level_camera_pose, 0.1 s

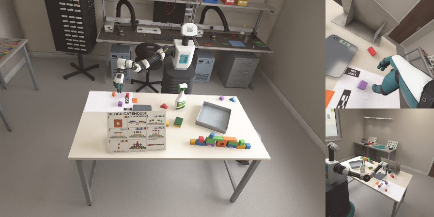R -256 1067 1508, 0 100 0, -11 0 -99, 51, tips 15 14 125, 24 80 126, 7 80 125, -10 40 66, -21 39 59. Base. Camera 1256, 6 63 77, 100 -10 0
R436767627500600500489500401051t500500500i500500500m500500500r500500500l500500500 B500500500

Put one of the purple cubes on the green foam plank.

R435781629500600500487500401051m500499500
